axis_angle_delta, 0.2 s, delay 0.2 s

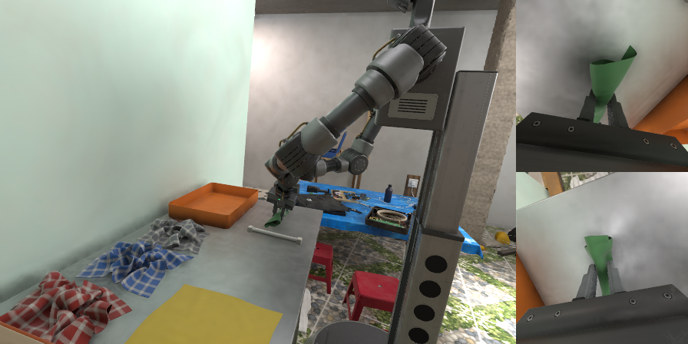R 455 -99 27, 4 -14 -99, -100 -4 -4, 19. L 447 23 28, 18 -31 -93, 98 4 18, 20. Base. Camera 143 1082 452, 35 -91 -21, -92 -38 8

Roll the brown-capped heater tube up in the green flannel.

right position: -0.1 0.0 0.0; rotation: 0.04 -1.00 -0.03 12.4; gripper: 1.7
left position: -0.1 0.0 0.1; rotation: 0.09 0.77 -0.63 0.1; gripper: 1.9
base: 0.0 0.0 0.0
